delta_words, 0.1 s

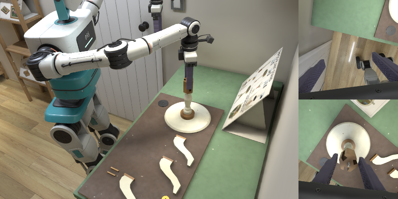R 129 626 896, 0 100 0, -1 0 -100, 57. L 10 554 1280, 0 100 0, -14 0 -99, 128. Base. Camera 1652, -5 62 78, 100 8 0

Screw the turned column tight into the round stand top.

R near 1 ccw 15 L right 0 B500500500
